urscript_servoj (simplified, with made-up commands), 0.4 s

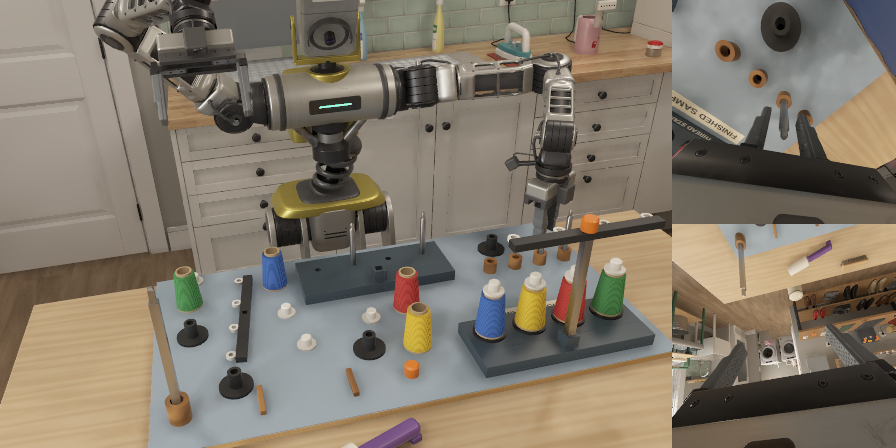R joints -16 137 44 91 112 -65 35, 516 -277 1358, 72 0 -70, 0 100 0, 110. L joints 111 76 -117 107 -87 82 -120, 395 382 980, 0 0 -100, -50 86 0, 36. Torso joints 450. Base. Camera 1401 -266 1652, -85 17 -50, 22 98 -4
right: servoj([-0.2803, 2.3948, 0.7700, 1.5869, 1.9508, -1.1403, 0.6085])
right: rq_move(0)
left: servoj([1.9366, 1.3194, -2.0439, 1.8640, -1.5164, 1.4359, -2.0954])
left: rq_move(172)
set_torso([0.450])
set_base([0.000, 0.000, 0.0000])

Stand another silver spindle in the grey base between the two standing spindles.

left: servoj([1.9165, 1.3181, -2.0501, 1.8623, -1.5288, 1.4104, -2.0947])
set_base([0.000, 0.000, 0.0002])
